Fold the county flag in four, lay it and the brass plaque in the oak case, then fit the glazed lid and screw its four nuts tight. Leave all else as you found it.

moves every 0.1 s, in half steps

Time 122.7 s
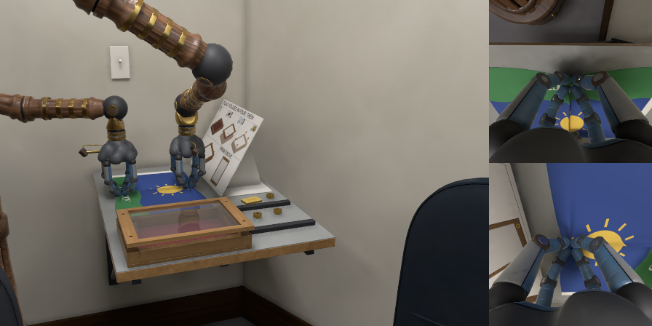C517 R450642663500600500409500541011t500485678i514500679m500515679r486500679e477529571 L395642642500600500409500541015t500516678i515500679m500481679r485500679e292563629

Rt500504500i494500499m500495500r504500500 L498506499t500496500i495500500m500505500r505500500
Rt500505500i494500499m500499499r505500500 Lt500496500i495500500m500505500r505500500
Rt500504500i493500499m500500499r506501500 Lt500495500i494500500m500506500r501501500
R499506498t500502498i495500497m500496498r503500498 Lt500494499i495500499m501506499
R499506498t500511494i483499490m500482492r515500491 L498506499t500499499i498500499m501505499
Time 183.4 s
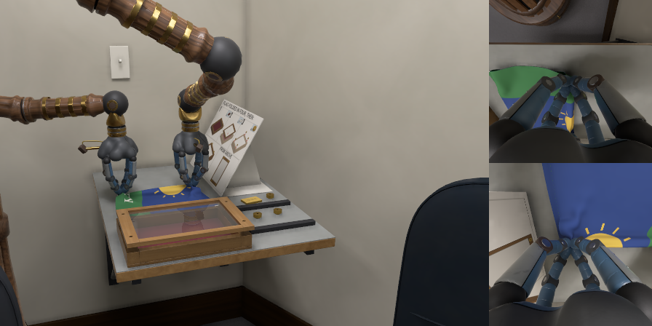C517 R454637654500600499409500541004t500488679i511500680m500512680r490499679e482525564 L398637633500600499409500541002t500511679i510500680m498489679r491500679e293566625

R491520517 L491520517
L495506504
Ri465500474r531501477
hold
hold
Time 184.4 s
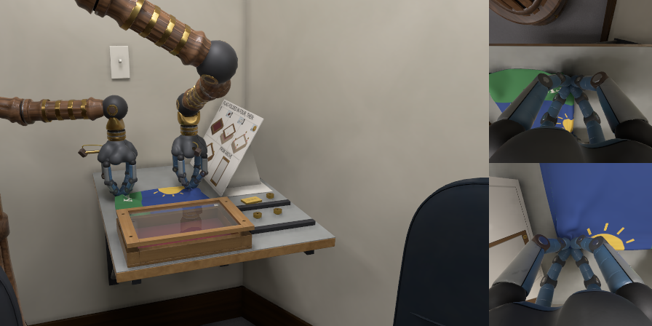C517 R453641657500600500409500541010t500484677i513500677m500514676r488499676e481527566 L396641636500600500409500541009t500515677i513500677m499486676r487500676e292566625

Rt500485502i518500502m500517502r481501503 Lt500514502i517499502m501483503r484500503
Rt500492502i509500502m500508502r492500502 Lt500506500i506500500m500493501r494500501
Rt500499501i502500501m500502501
R498496499t500501500m500499500r501500500 L498496499i499500500m500501500
R498488499t500505498i494500498m500494497r506500497 L498488499
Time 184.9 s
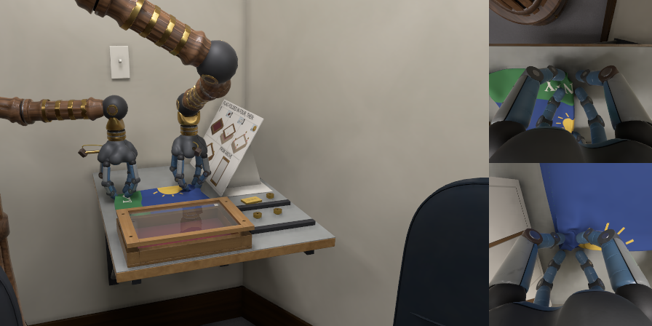C517 R453641657500600500409500541037t500472679i528500679m500529679r471500679e481527566 L396641636500600500409500541037t500528679i528500679m500471679r472500679e292566625

R496478499t500507497i491500496m500490496r510500496e506486505 L498478499
R493464496t500505498i494500497m500493497r507500497 L493464498
R487452491t500497502i503500502m500504502r496500502 L487452491e491494513
R490436480t500495502i506500503 L480438475
R494426466m500506503 L477428459
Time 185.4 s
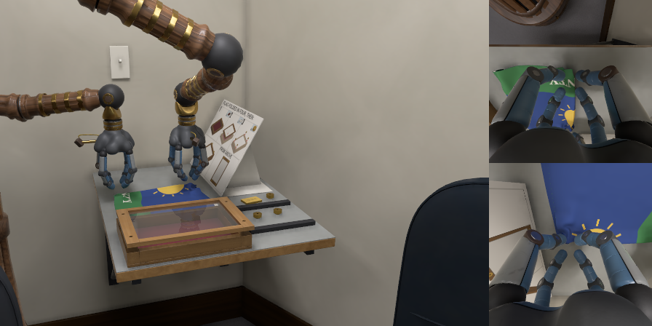C517 R451632656500600500409500541029t500475678i524500677m500524677r476500677e484522564 L395632635501600500409501541036t500528679i528500679m500472679r472500679e289566626

R501426454 L477428444
R505432448e529462458 L478434440
R505446455 L483446445
R503460468 L486460460
R501478483 L492480480
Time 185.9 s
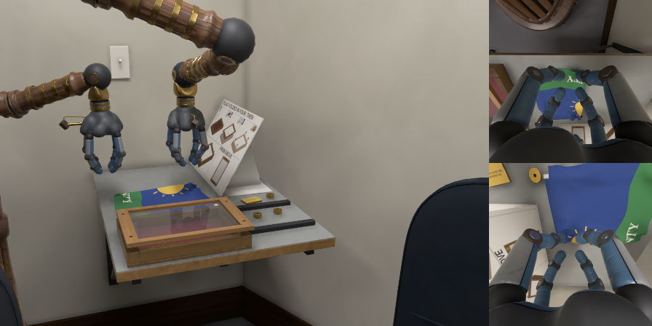C517 R452614644500600501409500541036t500473679i527500679m500528679r472500679e491513552 L389614621501600500409501541036t500528679i528500679m500472679r472500679e287568623

L496494493
hold
hold
hold
hold
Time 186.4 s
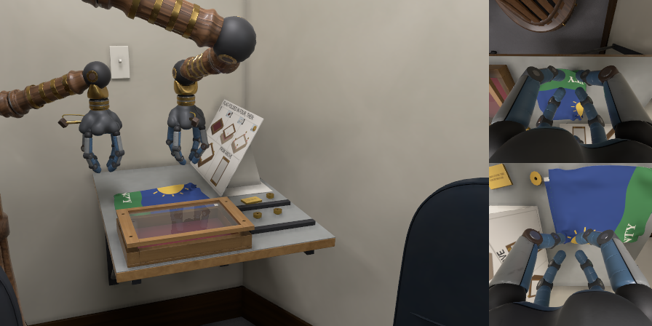C517 R452613644500600500409500541036t500473679i527500679m500528679r472500679e492513552 L389613620500600500409500541036t500528679i528500679m500472679r472500679e288568623

hold
R499498496 L497498497
hold
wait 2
Lt500504502i506500502m500496502r494500502
Lt500524507i533500508m500477507r468500508
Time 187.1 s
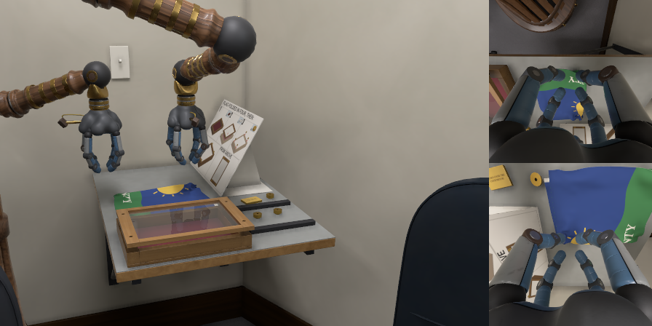C517 R453613643500600500409500541036t500473679i527500679m500528679r472500679e492513551 L389613620500600500409500541036t500528679i528500679m500472679r472500679e288568623

Lt500548508i577500502m500447507r422500502
Lt500568500i597500486m500437502r402500485
Lt500556494i587500471m500439493r413500471
Lt500536492
Lr479500485
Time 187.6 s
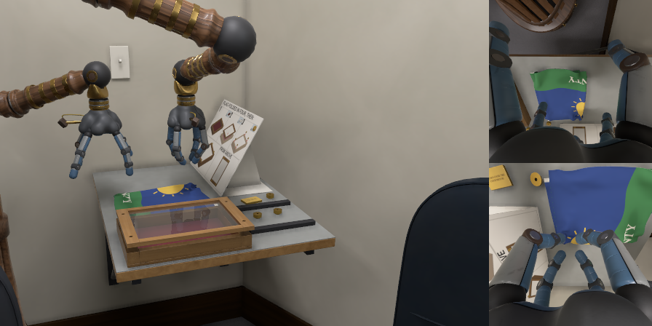C517 R453613643500600500409500541036t500473679i527500679m500528679r472500679e492513551 L389613620500600500409500541188t500604681i638500664m500397681r362500664e288568623

Lt500506498r492500493
Li503500498r497500497
hold
Rt500496502i507500502m500504502r494500502
Rt500476507i533500508m500524506r467500508 Lt500499500
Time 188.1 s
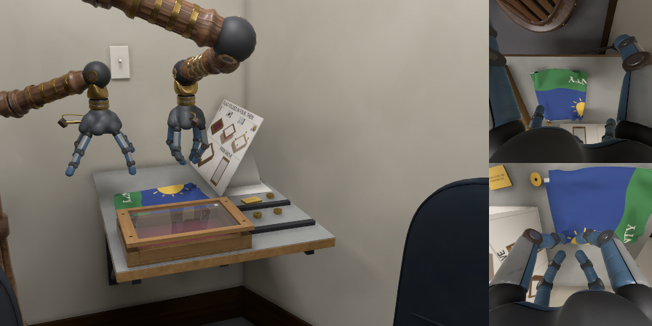C517 R453613643500600500409500541036t500472679i527500679m500528679r472500679e492513551 L389613620500600500409500541195t500610679i646500657m500390679r354500658e288568623

Rt500452507i578500502m500553506r423500502
Rt500432500i597500486m500566501r403500486
Rt500444495i587500471m500559495r413500471
Rt500465493m500538492
Rt500484495r479500485
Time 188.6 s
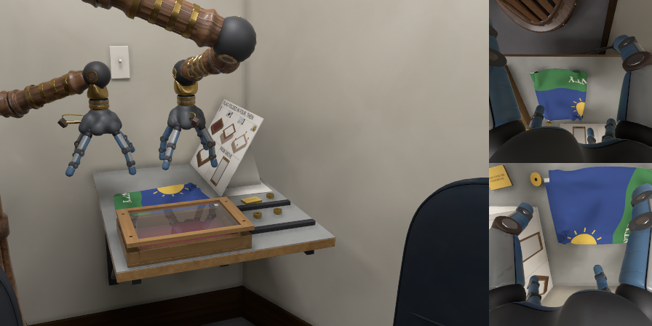C517 R453613643500600500409500541179t500400682i632500668m500598683r368500668e492513551 L389613620500600500409500541195t500609679i646500657m500390679r354500657e288568623

Rt500492497m500507497r492500494
Rt500496499
Rt500499500i501500499
R504496486500496500500t500512500m500494500 L504498484500496500500t500494500m500506500
R517496461500490500500t500514500m500489500 L515498460500488500500t500488500m500511500
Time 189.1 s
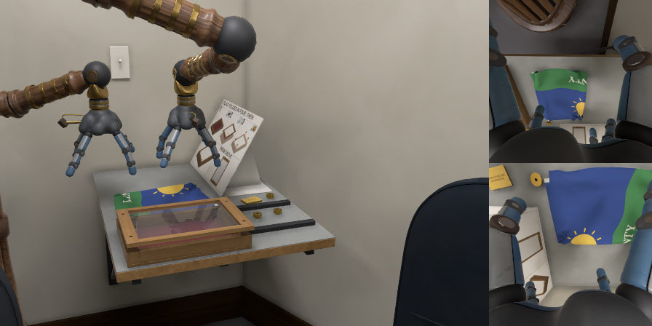C517 R453613642500600500408500540195t500391679i645500658m500608679r354500658e492512550 L390613619500600500408500540195t500608679i646500657m500391679r354500657e288568622

R532498434500482500500t500512500m500488500 L528498433500482500500t500488500m500512500
R543498414500476500500t500508500m500489500 L538498411502476499500t500491500m500511500
R549498406500474500500t500506500m500488500e517462413 L543498401502474499500t500494500m500511500e554502471
R550496403500472500500m500488500e513456412 L542498399500474500500t500496500m500511500e556498470
R548496404500472500500t500505500m500488500e509456412 L542500404499472498500t500495500m500511500e555498469
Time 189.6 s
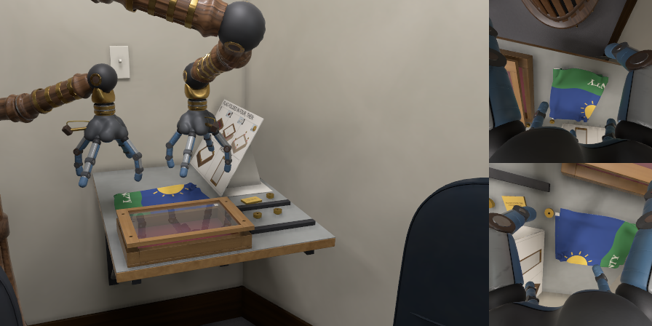C517 R464613623500600500402500521164t500407679i646500658m500591679r354500658e496503528 L399613598499600500402499522165t500593679i646500657m500408679r354500657e301570614

R549498406498472501500t500507500m500488500 L542500404499472498500t500493500m500511500e555496469
R549498406498474501500t500508500m500488500 L540498404499474498500t500492500m500512500e557494468
R547498408500476500500t500508500m500488500 L539496407499474498500t500492500m500512500e557492468
R545498413500476500500t500508500m500488500 L538498411499476498500t500492500m500512500e553490469
R540496419498476501500t500508500m500488500 L535498416499478496500t500492500m500512500e552486472
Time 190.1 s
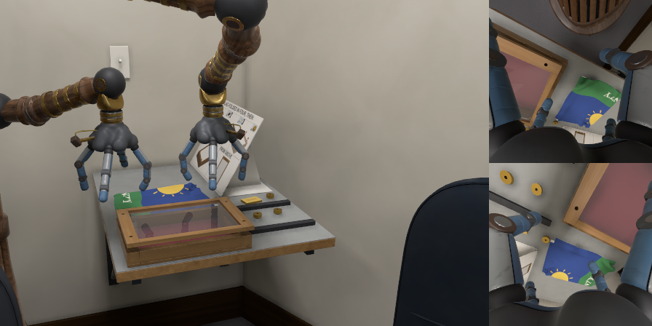C517 R478613595500600501400500493133t500419679i646500658m500571679r354500658e495491505 L411613570499600500400499493135t500582679i646500657m500427679r354500657e317568605

R538496426498478501500t500508500m500488500 L533498423499478496500t500492500m500512500
R535498431500482500500t500508500m500488500 L530498428499480498500t500492500m500512500
R535498435500482500500t500508500m500488500 L528498433499482498500t500492500m500512500
R531498438499482498500t500511500m500488500 L527498437499484498500t500490500m500512500
R526498448499486498500t500512500m500488499 L522500447499486498500t500488500m500512500
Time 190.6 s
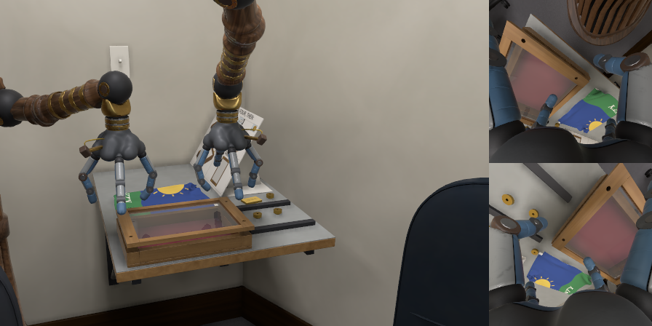C517 R489613576500600500404500474103t500432679i646500658m500554679r354500658e492482491 L420613550499600501403499474104t500569679i646500657m500445679r354500657e330564596

R517502459500490500500t500512500m500488494 L517502461499488496500t500488500m500513496
R513504469500492500500t500512500m500488490 L512504469499490496500t500488500m500513491
R513504473500492500500t500512500m500489488 L509504474499492498500t500487500m500511489
R508504479500494500500t500513497m500488489 L506506479t500487498m500511487
R502508487t500513492m500495493 L502508487499498498500t500487493m500509492
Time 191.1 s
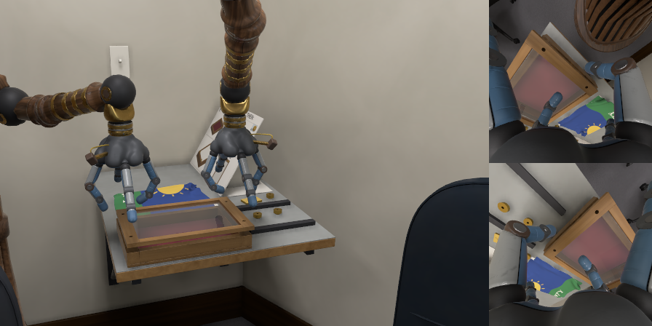C517 R493614568500600501406500466065t500451679i646500658m500535666r354500658e490478486 L424615542500600501406500466065t500549679i646500657m500464667r354500657e334562592

R500510494t500512489m500496497 L500510494t500488488m500504495
R499510498t500510489m500497499 L499510498t500489487m500503499
R498508499t500510492m500499499 L498510499500500500500t500489490
R498506499t500506499i498500502m500493497r502500502 L497508497t500494499i498500501m500506497r502500502
R498506499t500497503i501500500m500499500r499500500 L497506497t500504505i499500500m500501500r500499500
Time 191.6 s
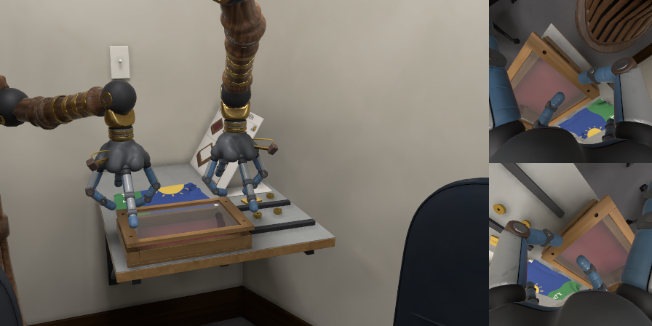C517 R493617567500600500406500466044t500468665i646500658m500531662r354500658e490481486 L424617541500600500406500465043t500532664i646500658m500469663r354500657e334563591

R498504499t500499499 L498506499t500503500i501500499r499500500
R498502499t500501496 L498504499t500499496i502500499
R498502499t500505496 L498502499t500495495
R498502499t500503497i499500501m500494497r501500501 L498502499t500497498i498500501m500504498r502500501
Rt500502499i501500499m500501500r499500499 Lt500495497i495500504m500511494r503500503
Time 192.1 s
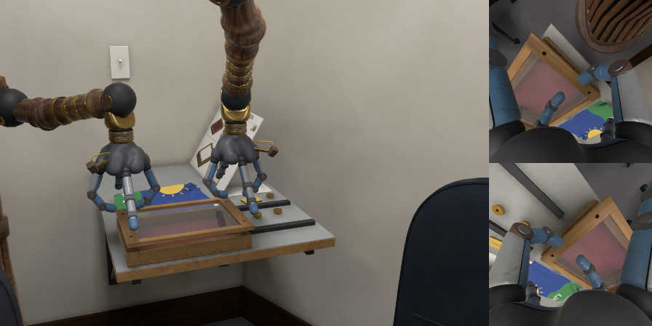C517 R494619567500600500406500466040t500470663i645500658m500529662r355500658e490482486 L424619541500600500406500465040t500531663i646500658m500471663r356500659e334563591

R498500499i501500499m500501501 L498500499t500499500i500500499m500499500r498500498
Li502500498m500496502
Li503500498
hold
hold
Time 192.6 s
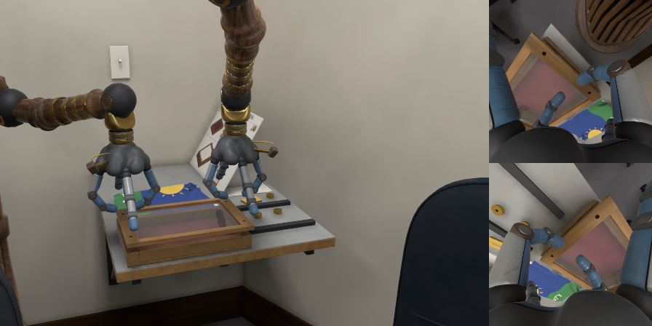C517 R494619567500600500406500466040t500470663i645500659m500529663r355500659e490482486 L424619541500600500406500465039t500530663i647500657m500471663r354500658e334563591

hold
hold
L496500501
hold
hold
hold
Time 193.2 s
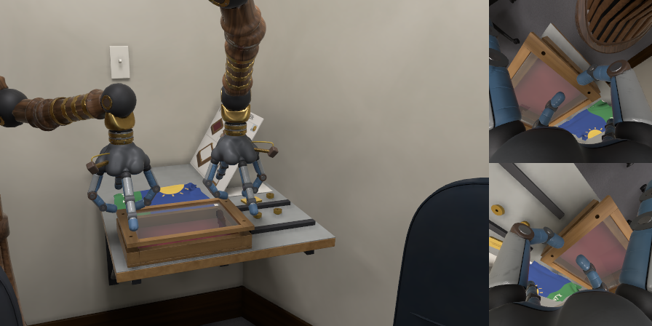C517 R494619567500600500406500466040t500470663i645500659m500529663r355500659e490482486 L424619541500600500406500465040t500530663i646500657m500470663r354500657e333563591

R497516497499498498500 L499516496
R497534497 L499534496
R499538496 L497536497
R499528498 L498528499
R498522499 L498522499498500499500
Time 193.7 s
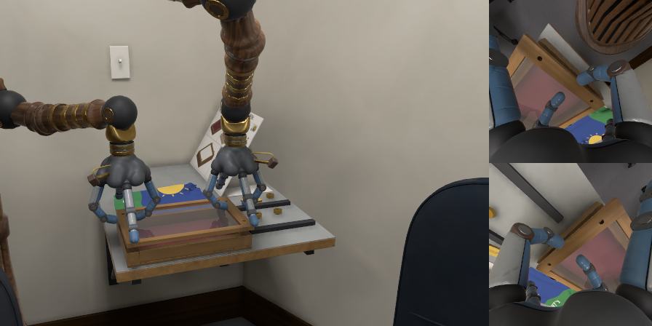C517 R494627567500600500406500465040t500470663i645500659m500529663r355500659e490487488 L424627541500600500406500465040t500530663i646500657m500470663r354500657e332564589

R498516499 L498518499
R497508497 L498510501
hold
hold
hold
Rt500505500m500495500 Lt500495500m500505500
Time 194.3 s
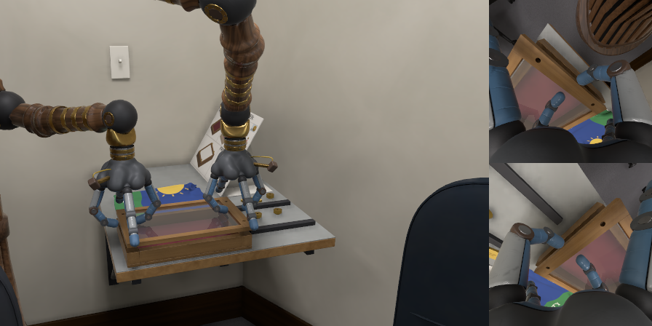C517 R494629566500600500406500465039t500470663i645500659m500529663r355500659e489489488 L424629541500600499406500465040t500530663i646500657m500470663r354500657e332565589

hold
Rt500505500m500494499 Lt500495500m500505500
Rt500504500m500494499 Lt500495500m500505500
Rt500504500m500495500 Lt500495500m500505500
Rt500504500m500495500 Lt500495500m500505500
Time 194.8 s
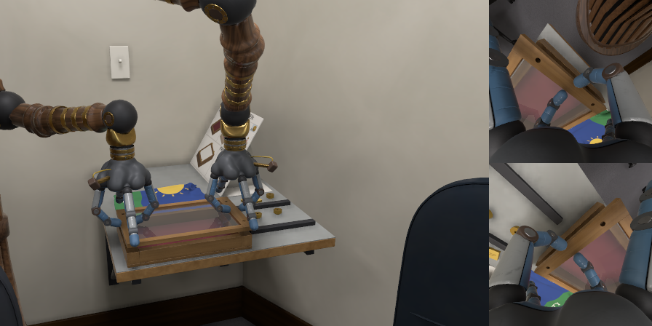C517 R494629566500600500406500465024t500478663i645500659m500522663r355500659e489489488 L424629541500600499406500465023t500521663i646500657m500478663r354500657e332565589

Rt500504500m500501500 Lt500495500m500505500
Rt500499500m500499499 Lt500498498m500504497r501500501
Rt500505496i499500500m500491494r501500500 Lt500493494i496500503m500513491r506500505
Rt500509493i496500503m500483489r504500503 Lt500488490i493500506m500520484r507500506
Rt500514490i493500506m500478484r507500506 Lt500486489i492500507m500522483r508500506
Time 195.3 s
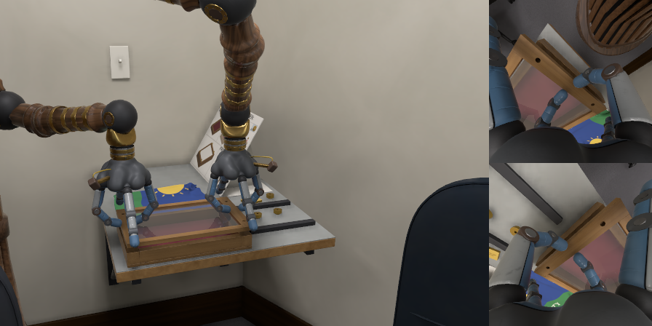C517 R494629566500600500406500465023t500479663i639500664m500522663r361500664e489489488 L424629541500600499406500465023t500521663i642500661m500478664r359500662e332565589

Ri493500505r507500505 Lt500485489i492500506m500523483r508500506
Ri494500504r506500504 Li492500506r508500506
Ri495500504r505500504 Li492500506r508500505
Ri492500505m500477483r508500505 Li492500505m500523482r508500505
Li492500505r508500505
